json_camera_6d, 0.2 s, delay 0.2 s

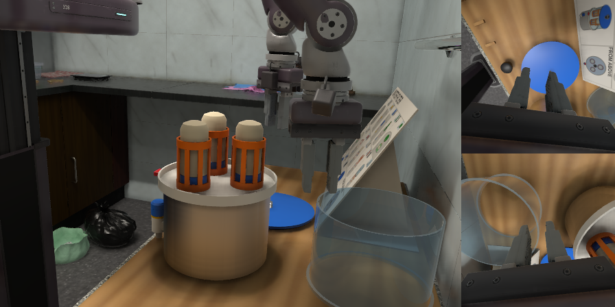R 132 43 596, -1 97 26, -100 -2 5, 26. L 106 -73 921, -4 96 27, 70 22 -68, 27. Base. Camera 375, 4 -96 -27
{"right": {"position": [0.132, 0.043, 0.596], "rotation": [-0.059, 0.259, -0.964, -0.998, -0.023, 0.055], "gripper": 0.026}, "left": {"position": [0.106, -0.073, 0.921], "rotation": [0.717, -0.158, 0.679, 0.695, 0.222, -0.684], "gripper": 0.027}, "base": [0.000, 0.000, 0.000]}

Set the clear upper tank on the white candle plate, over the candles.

{"right": {"position": [0.132, 0.053, 0.601], "rotation": [-0.059, 0.259, -0.964, -0.998, -0.023, 0.054], "gripper": 0.026}, "left": {"position": [0.106, -0.073, 0.921], "rotation": [0.717, -0.157, 0.679, 0.695, 0.222, -0.684], "gripper": 0.027}, "base": [0.000, 0.000, 0.000]}
